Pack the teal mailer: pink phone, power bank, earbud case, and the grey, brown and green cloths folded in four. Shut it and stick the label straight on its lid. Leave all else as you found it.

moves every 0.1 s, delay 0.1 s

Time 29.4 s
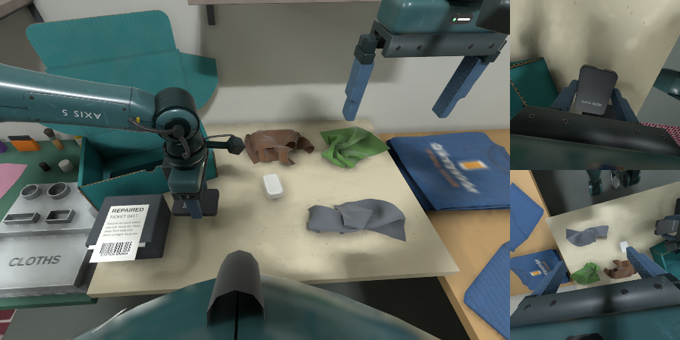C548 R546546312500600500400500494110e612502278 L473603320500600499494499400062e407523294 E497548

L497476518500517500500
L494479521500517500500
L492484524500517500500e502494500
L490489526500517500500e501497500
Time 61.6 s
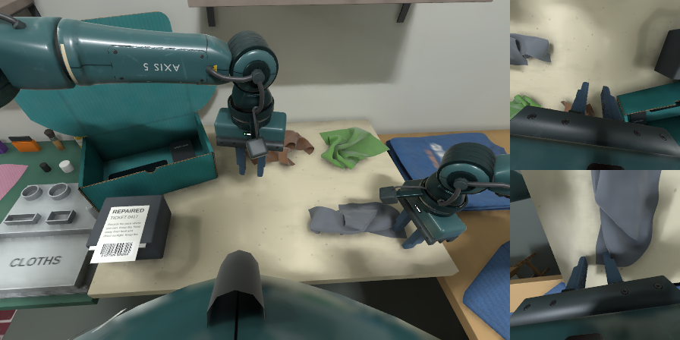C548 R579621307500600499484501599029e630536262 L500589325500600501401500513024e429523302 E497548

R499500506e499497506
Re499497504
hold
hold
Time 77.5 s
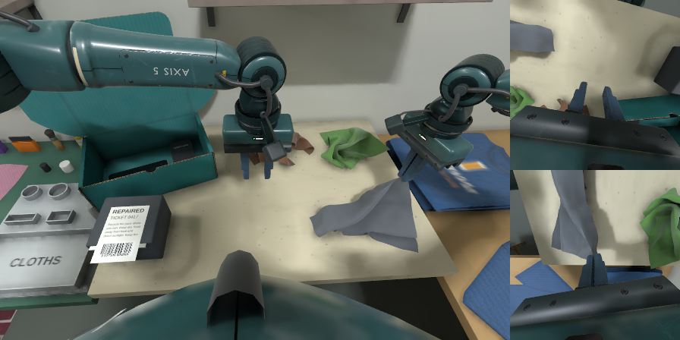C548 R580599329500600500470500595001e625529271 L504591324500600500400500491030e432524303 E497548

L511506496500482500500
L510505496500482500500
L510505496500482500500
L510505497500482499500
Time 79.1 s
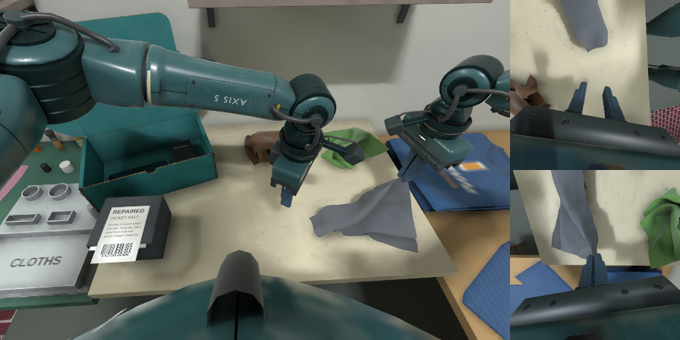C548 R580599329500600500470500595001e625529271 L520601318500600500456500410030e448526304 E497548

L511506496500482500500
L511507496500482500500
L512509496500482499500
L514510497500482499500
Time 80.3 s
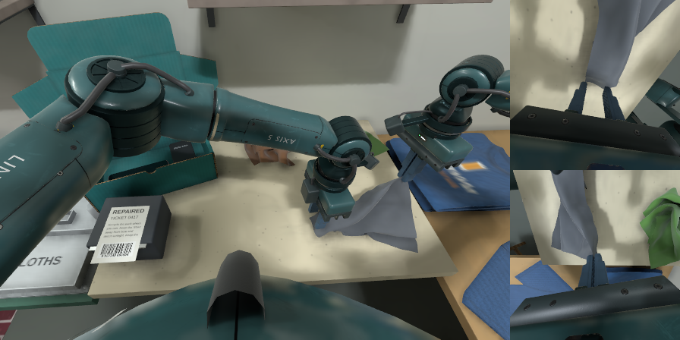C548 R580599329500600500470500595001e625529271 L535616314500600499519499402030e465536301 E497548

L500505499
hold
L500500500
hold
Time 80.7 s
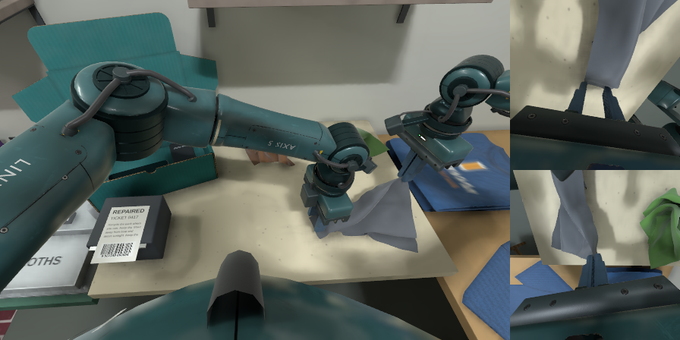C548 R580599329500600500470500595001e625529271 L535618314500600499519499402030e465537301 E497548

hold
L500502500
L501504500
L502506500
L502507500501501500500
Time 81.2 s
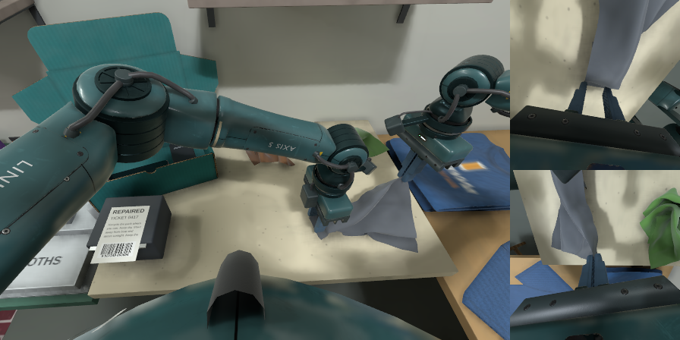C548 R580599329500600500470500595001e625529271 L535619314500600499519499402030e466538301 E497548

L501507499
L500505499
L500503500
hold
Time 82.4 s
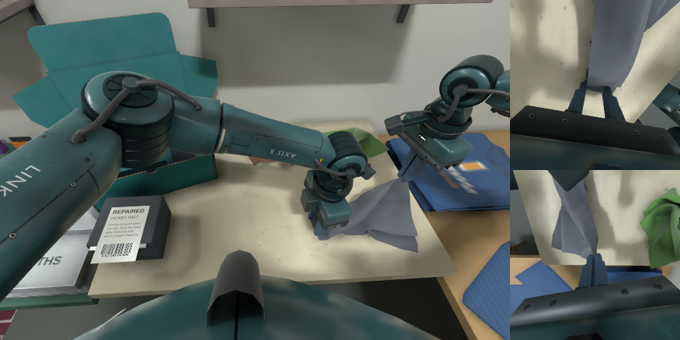C548 R580599329500600500470500595001e625529271 L536622314500600500518500402030e467540301 E497548

L500504500
L500504500500500500492
L500503500
hold
hold
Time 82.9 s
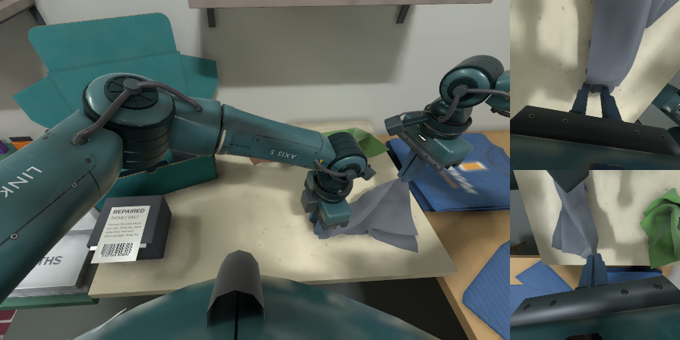C548 R580599329500600500470500595001e625529271 L536622314500600500518500402022e467540301 E497548

L499503501501500500494
hold
L499503501500500501493
L499503501500500501500
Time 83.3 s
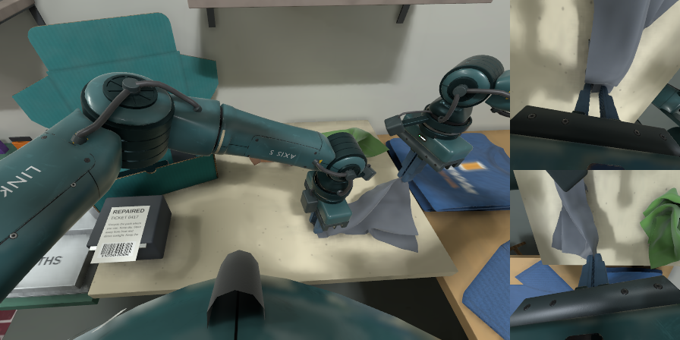C548 R580599329500600500470500595001e625529271 L536622314501600500518500402013e466540301 E497548

hold
hold
L499502501501500500495
L499503501501500500495
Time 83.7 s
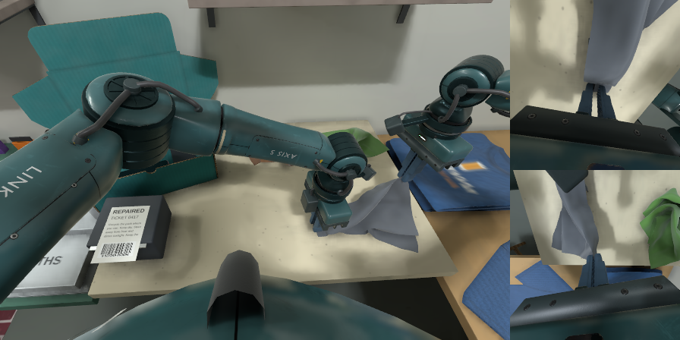C548 R580599329500600500470500595001e625529271 L536622314501600500518500402003e466540301 E497548

hold
L499503500500500501500
hold
hold
hold
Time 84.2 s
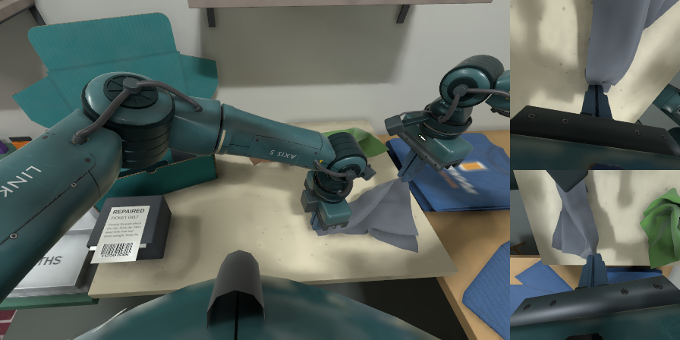C548 R580599329500600500470500595001e625529271 L536622314500600500518500402002e467540301 E497548

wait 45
R499499500500501501500 L499499501500500499500
R498497500500502502500 L498493501500501498500
R497494501500504503500 L497486501500502497500
R496493500499505504500 L496480501500503496500
R495492500499505505500 L493477502500503496500
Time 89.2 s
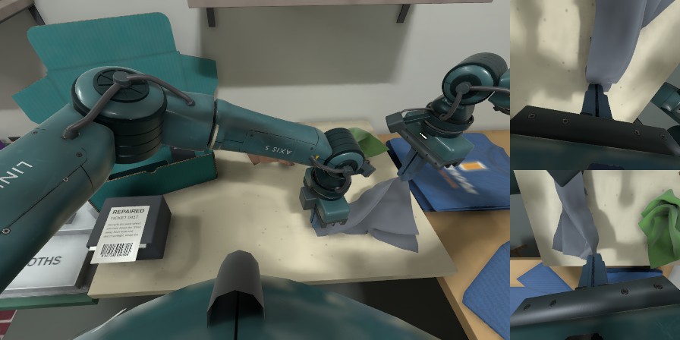C548 R579598329497600500474499596001e626529271 L535618314504600500516500401002e462537302 E497548

R493490499500505505500 L491476503500503495500
R490489499500505505500 L488475504500503495500
R488488498499505505500 L486474504500502495500
R486487497498505505500 L483473505501502496500
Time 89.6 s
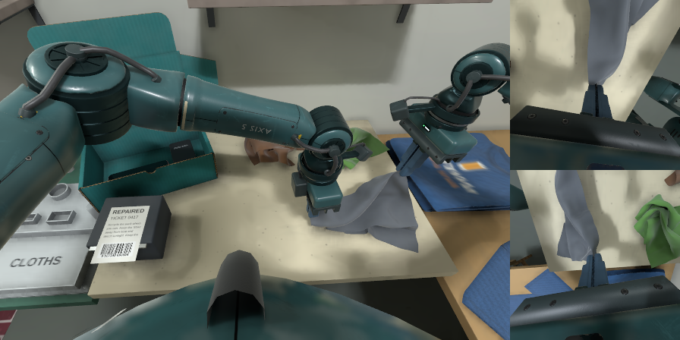C548 R576593329490599500481498598001e626528270 L531608316511599501512499401002e452531304 E497548

R485486497499505505500 L480473505501502496500
R484486496499505505500 L479472506500502495500
R484485496499505505500 L479472506500502495500
R483485497499504505500 L479472505500502496500
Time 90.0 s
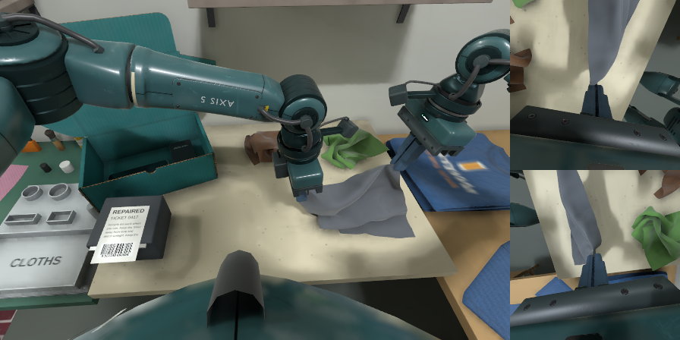C548 R570588328483598499488499599001e626527270 L523596318518598501509500400002e439525304 E497548

R482484498499503504500 L478473505500502497500
R480483498499503503500 L477473505500502497500
R479482499499502502500e494490508 L476474505500501498500
R477481499500501502500 L476474504500500498500
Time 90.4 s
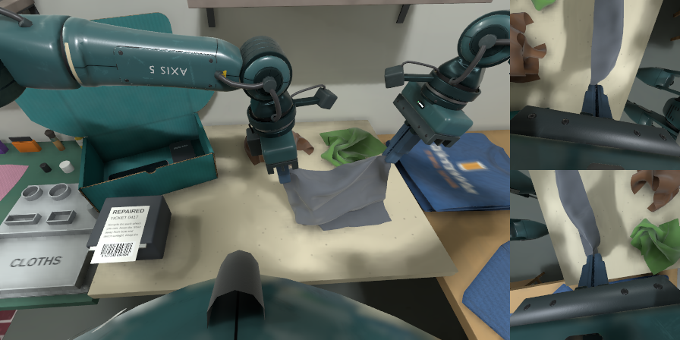C548 R562581327478597498493500600001e624525272 L513584320523597501506500400002e427521301 E497548

R476480499500501501500 L475476504
R475479499 L474476504
R475479500 L473476504
R474479500 L473475503
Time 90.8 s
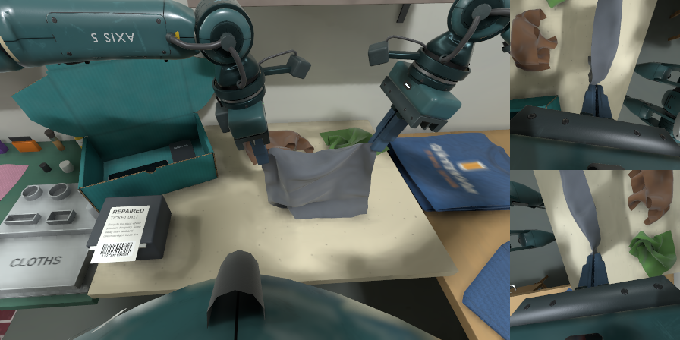C548 R552572326477597498494500600001e620520277 L503574322524597502507500400002e417517297 E497548

R475480500 L474477504
R479483500 L479481503
R485488500 L485486502
R492494500500500501500 L492493501
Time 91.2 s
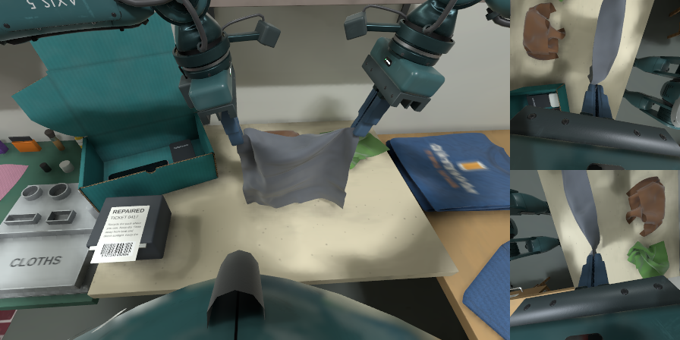C548 R543564326477597498494500600001e615516282 L493565323524597502506500400002e410514293 E497548

hold
hold
R501500500
hold
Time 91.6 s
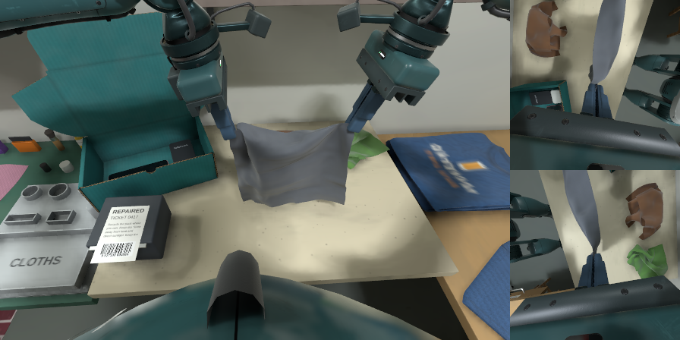C548 R541563326476597498494500600001e615516283 L492564323524597502507500400002e409514293 E497548

hold
L500500500500501500500
hold
hold
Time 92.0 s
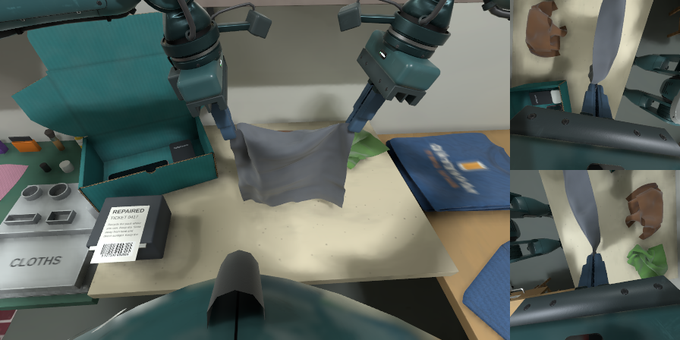C548 R541563326476597498494500600001e615516283 L492564323524597501506500400002e409514293 E497548

hold
hold
hold
hold
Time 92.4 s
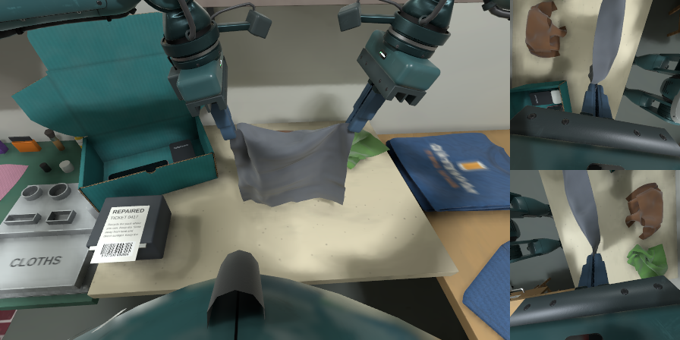C548 R542563326476597499494500600001e615516283 L492564323524597501506500400002e409514293 E497548

hold
hold
hold
hold
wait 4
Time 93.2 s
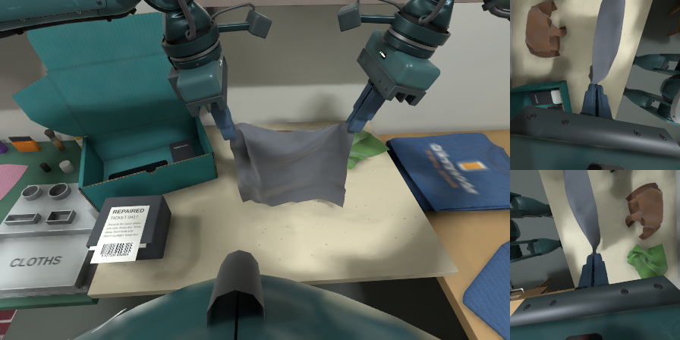C548 R542563326476597498494500600001e615516283 L492564323524597501506500400002e409514293 E497548

hold
hold
hold
hold
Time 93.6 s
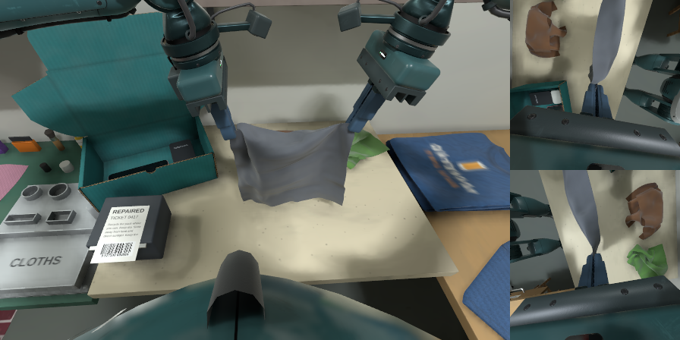C548 R541563326476597498494500600001e615516283 L492564323524597501506500400002e409514293 E497548

hold
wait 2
R501500500 L499500500
R502500500 L498500500
R504500500 L497499500
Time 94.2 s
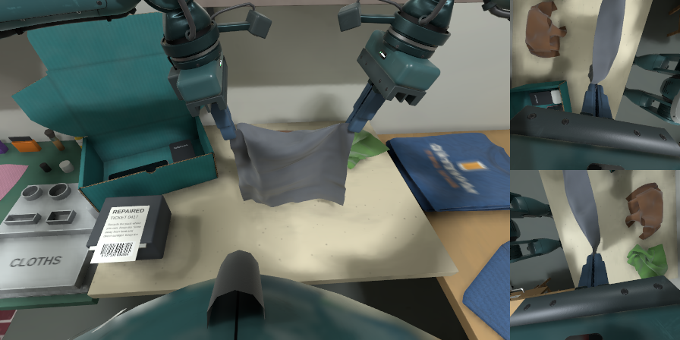C548 R542563326476597498494500600001e615516282 L491564323524597501506500400002e409514293 E497548

R505500500 L496499499e497496497
R505500500e502496496 L495499499
R505499500e501496497 L495499500
R504499500 L495500500
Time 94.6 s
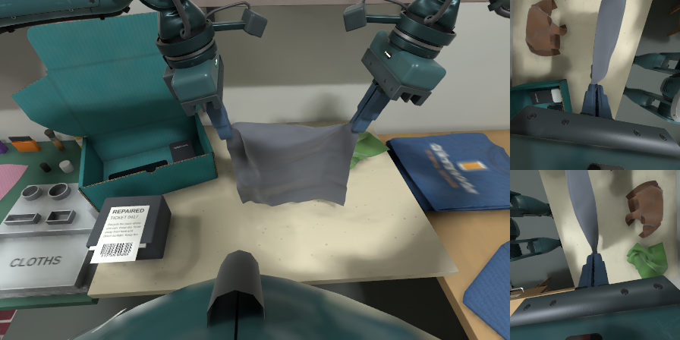C548 R544563326476597499494500600001e616515281 L490563323524597501506500400002e407513292 E497548

R504500500 L496500500
R504500500 L497500500
hold
R501500500
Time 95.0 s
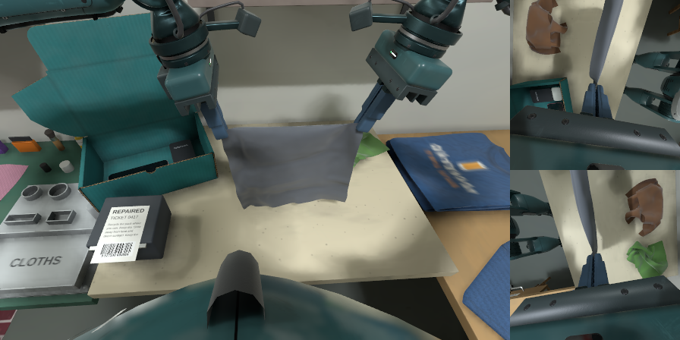C548 R545563326476597498494500600001e617516280 L488563323524597501506500400002e406513291 E497548

hold
hold
hold
hold
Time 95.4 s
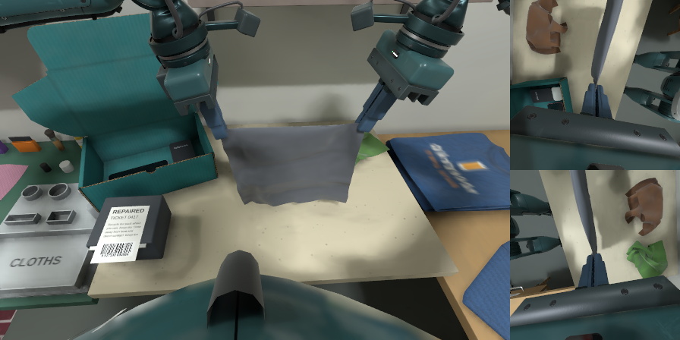C548 R545563326476597498494500600001e617516280 L488563323524597501506500400002e406513291 E497548

hold
hold
hold
hold
hold
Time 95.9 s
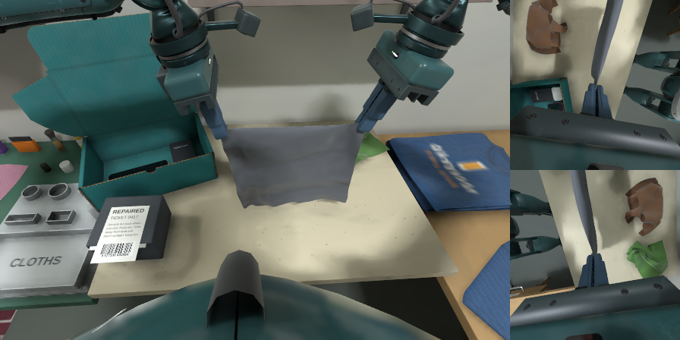C548 R545563326476597498494500600001e617516280 L488563323524597501506500400002e406513291 E497548

hold
hold
hold
hold
R502500504 L501500503
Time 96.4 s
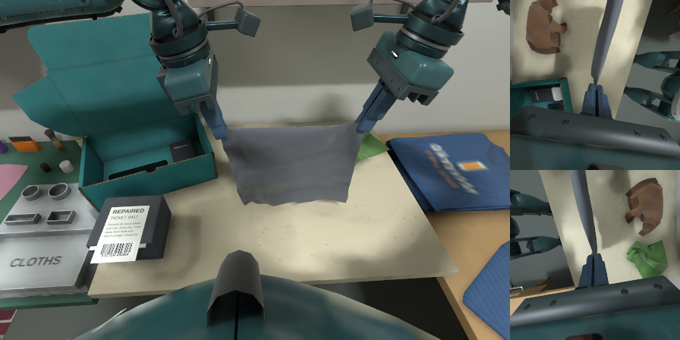C548 R545563326476597498494500600001e617516280 L488563323524597501506500400002e406513291 E497548

R503500508 L503500508
R506500515 L506500515
R509501520 L509501520
R511501524 L511501524
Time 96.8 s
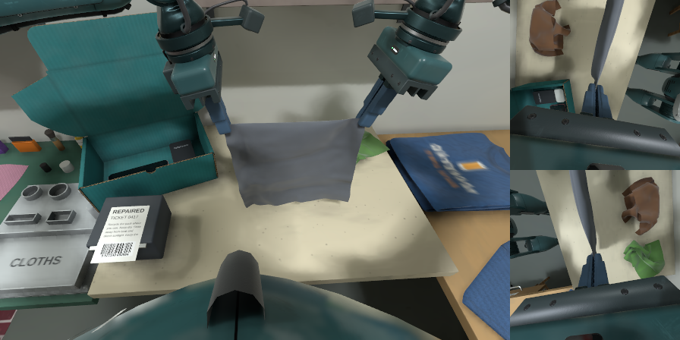C548 R548563332476597498494500600001e616516282 L490563329524597501506500400002e410514294 E497548

R511501525 L511501525
R510500526 L511500525
R510501525 L511500525
R509502521 L510501522
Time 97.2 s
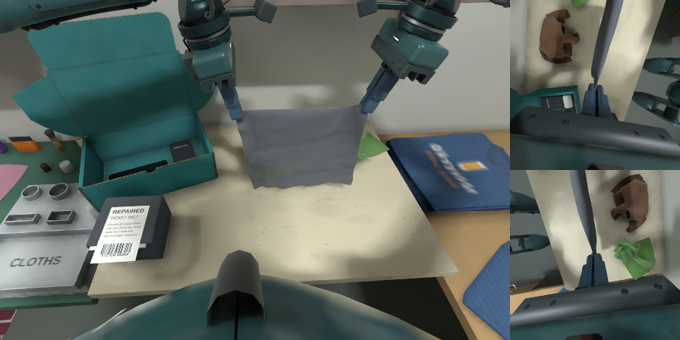C548 R552564343476597498494500600001e612517285 L495564339524597501506500400002e419515298 E497548

R509503517 L509503517
R507504510 L507505510
R506506504 L506506504
R504507497 L504507497
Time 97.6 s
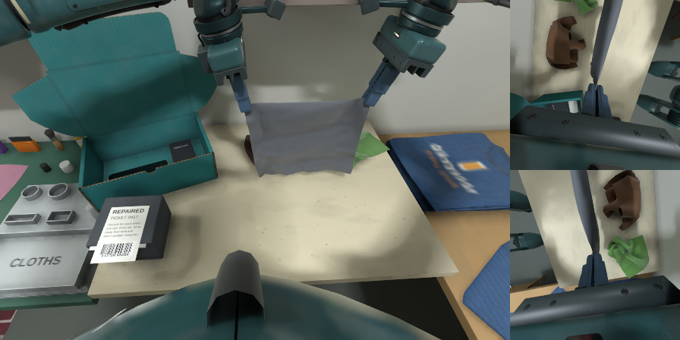C548 R555565347476597498494500600001e611518287 L498566344524597501506500400002e424517299 E497548

R503508492 L503508492
R501510487 L501509488
R501511485 L501510485
R501511485 L501511484
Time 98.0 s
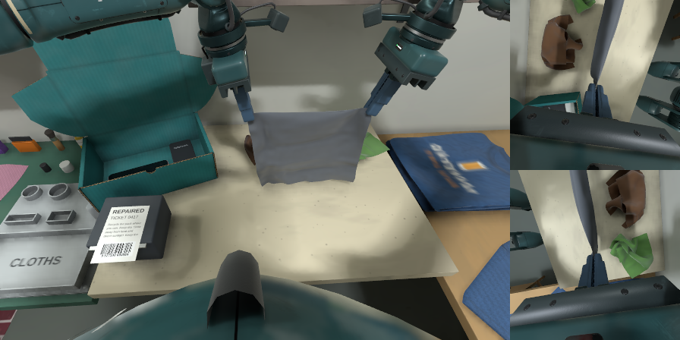C548 R556569343476597499494500600001e615520284 L499569339524597501506500400002e422518299 E497548

R502511485 L501512484
R501512485e508502491 L501513485
R501513485e508503491 L500513485
R501514484e508502490 L500513484
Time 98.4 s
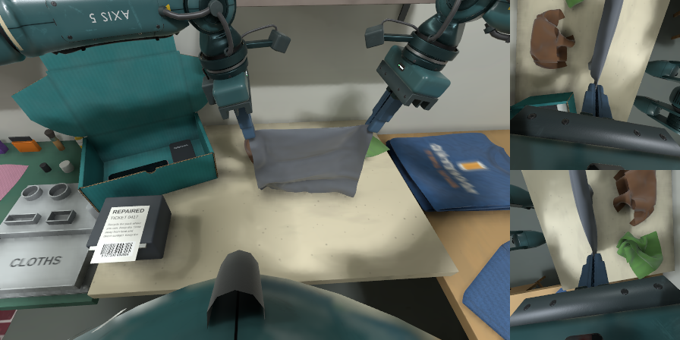C548 R556574337476597499494500600001e617521281 L499574334524597502506500400002e419519299 E497548

R501514484e508506491 L501514484
R501514485e508507491 L501514485
R501514485e507505491 L501514485
R502515485 L501514484e494502498
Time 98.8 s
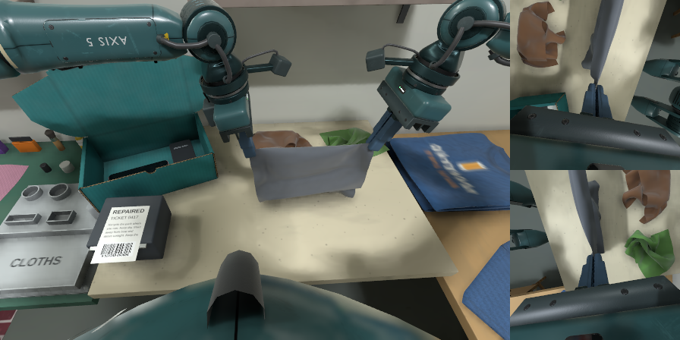C548 R557580330476597498494500600001e622524276 L500580326524597501506500400002e417521298 E497548

R501513485 L501514484e497501499
R501514484 L501513485
R501514484 L500515485
R501514485 L501514485
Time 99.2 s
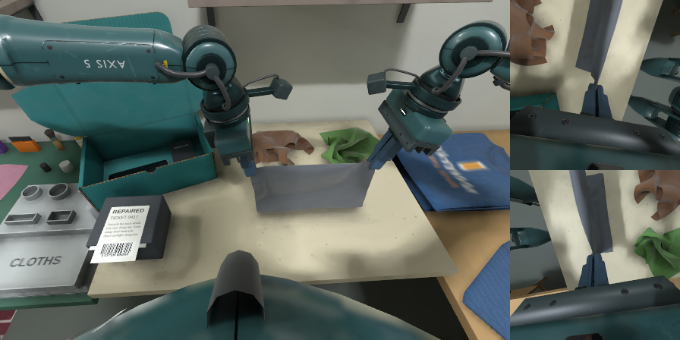C548 R557586323476597499494500600001e624526272 L500586320524597501506500400002e415522298 E497548

R501514485500500499500 L501514484
R502515485 L501514484
R502515485 L500514485
R501514485 L500513485
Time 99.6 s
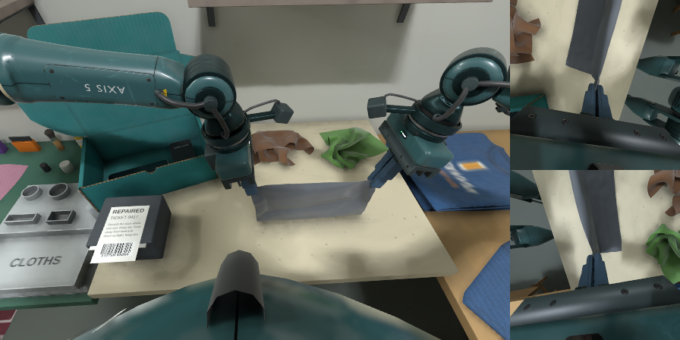C548 R558592317476597499494500600001e627528269 L500592313524597501506500400002e415524298 E497548

R501512486 L501513486
R501509489 L501510489
R500506493 L500506494
R500503497 L500503497
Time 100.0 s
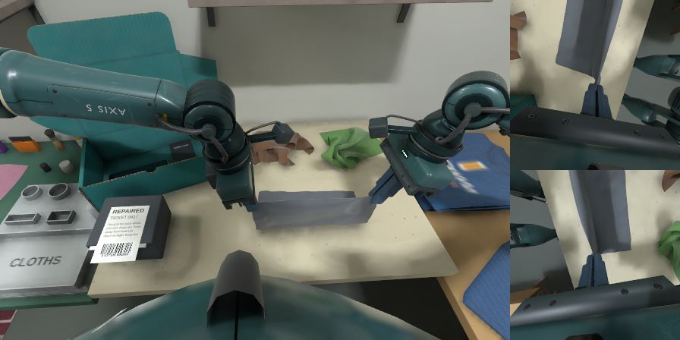C548 R558596312476597499494500600001e628530266 L501596309524597501506500400002e415526298 E497548

hold
hold
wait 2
R501502503500501500500 L500502503500501500500
R501505505 L501504506
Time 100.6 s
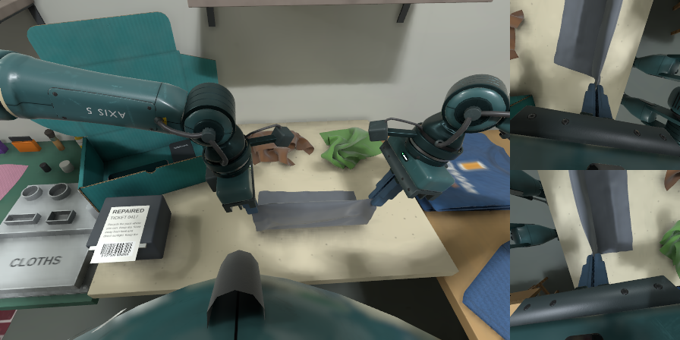C548 R558596312476597499494500600001e628530266 L501596309524597501506500400002e415526298 E497548

R501508508500502499500 L502507510500501501500
R502510510 L502509512500502501500
R502510512500502499500 L502510514500502501500
R502510512501502499500 L502510514500502501500
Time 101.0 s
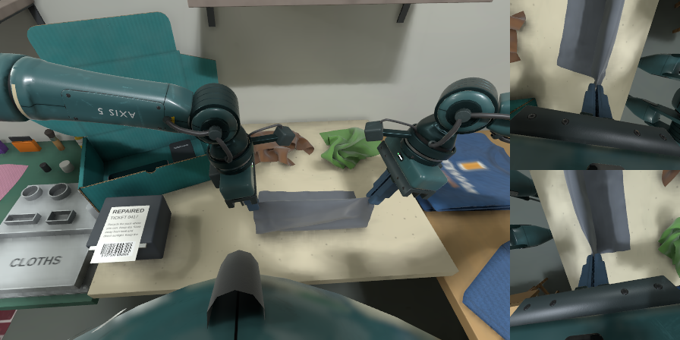C548 R559600316477597499496500600001e627531269 L501599313523597500503500400002e417529299 E497548

R502510511501502499500 L502510514
R503511511500502499500 L503511513500502501500
R502512510500502499500 L503511513
R502512509 L503511512
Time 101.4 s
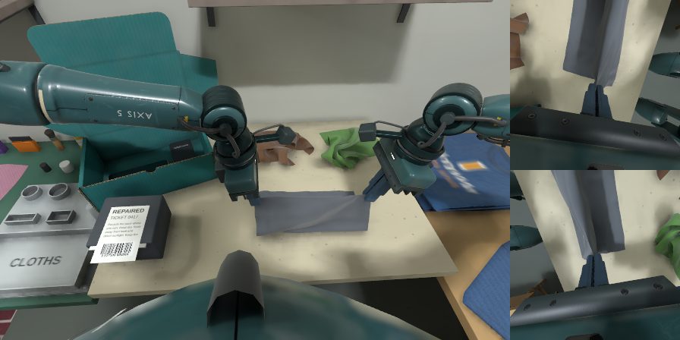C548 R560604320479598500499500600001e625532272 L503604319522598500501500400002e420532301 E497548

R502512508500501500500 L502512511501501500500
R503513508500501500500 L502513511
R502514508 L502514510
R502515507 L503514510
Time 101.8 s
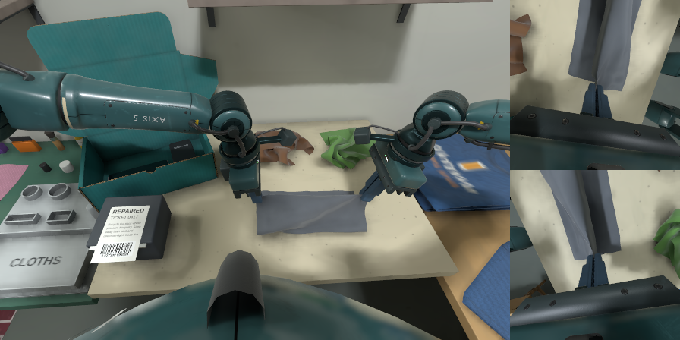C548 R561610324479598500501500600001e624533275 L503609323521598500500500400002e423535301 E497548

R502515507 L503514509
R502514506e495500506 L502514509
R502513506e497501506 L502513508
R501511505e497503505 L501512506
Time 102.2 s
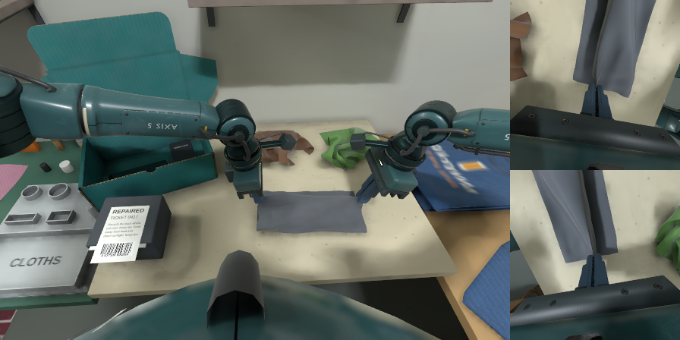C548 R561616326479598500500500600001e622535277 L504615327521598500500500400002e426539302 E497548

R501511503 L501510504
R500509503 L500508503
R500507502 L500507502
R500505501 L500505501
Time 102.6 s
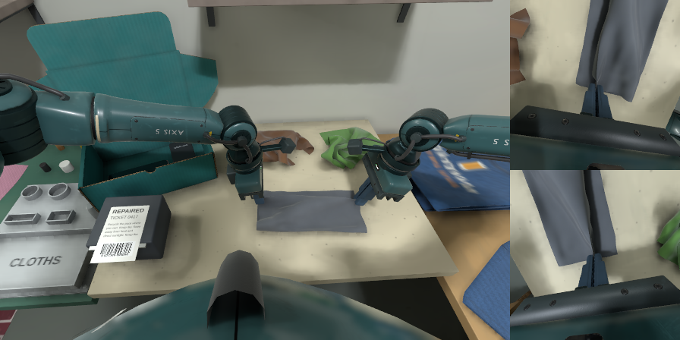C548 R562620328479598500500500600001e621536279 L505619329521598500500500400002e427541302 E497548

hold
L500501500
hold
hold
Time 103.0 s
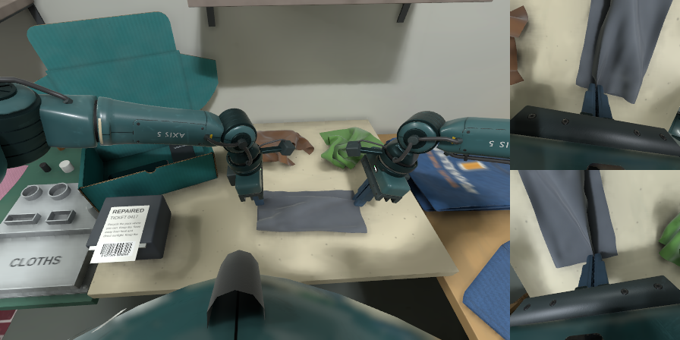C548 R562621328479598500500500600001e621536279 L505620329521598500500500400002e427542302 E497548

hold
R500500502500500500530 L500499502500500501530
R500500505 L500499505
R500500507 L501500507
R500500507 L500501507499500500500
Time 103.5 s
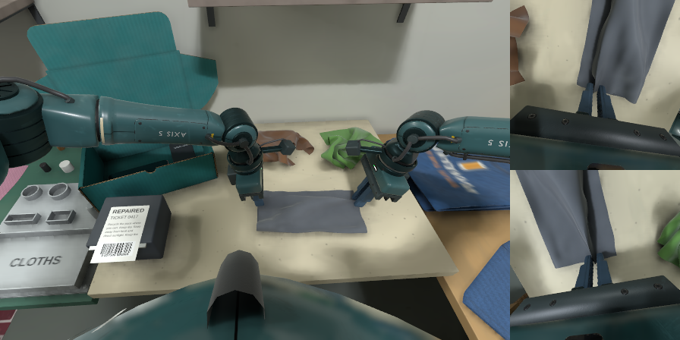C548 R562621329479598500501500600017e620536280 L505620330521598500500500400019e428542302 E497548

R500500506 L500500506
R500500505 L500499505
R500500503 L500500503
hold
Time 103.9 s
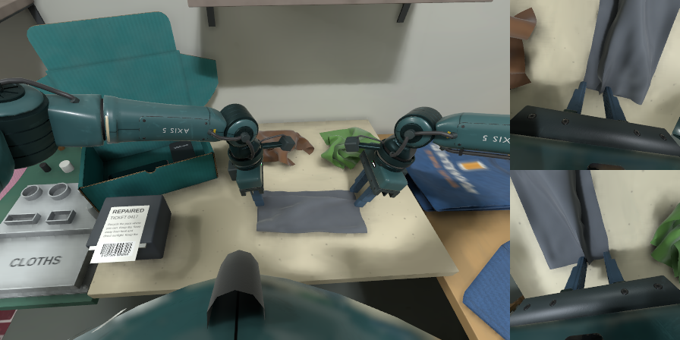C548 R562621332479598500500500600031e619536281 L505620333521598499500500400032e429542303 E497548

hold
hold
R500500499500500499480 L500500499500500502480
R499500498500500497500 L501500499500500503500
R498500497500500495500 L501500498501500505500e509492502
